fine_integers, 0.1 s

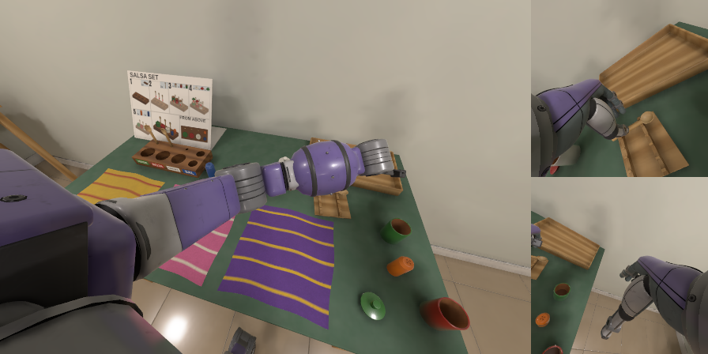R 477 -329 312, 0 0 -100, 100 0 0, 96, tips 15 -12 123, 21 106 124, 4 106 125, -13 107 122. L 596 5 85, -3 7 -100, -93 -37 0, 22, tips 15 -28 125, 24 -65 126, 6 -66 125, -10 -41 66. Base. Head 28 48. Camera 135 37 540, 59 31 -74, 47 -88 0
47676,-32903,31249,22225,22202,27,9600,1496,-1204,12306,2110,10565,12424,395,10633,12532,-1254,10669,12162,59576,535,8455,-25643,17431,964,2212,1493,-2836,12471,2415,-6538,12571,634,-6558,12509,-982,-4059,6601,0,0,0,4903,8391

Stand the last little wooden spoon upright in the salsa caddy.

47675,-32916,31233,22230,22202,26,9600,1492,-1200,12307,2112,10562,12425,393,10631,12533,-1256,10666,12164,59552,598,8209,-25647,17435,950,2213,1502,-2810,12471,2413,-6542,12570,636,-6562,12506,-983,-4056,6549,0,-3,0,4906,8385
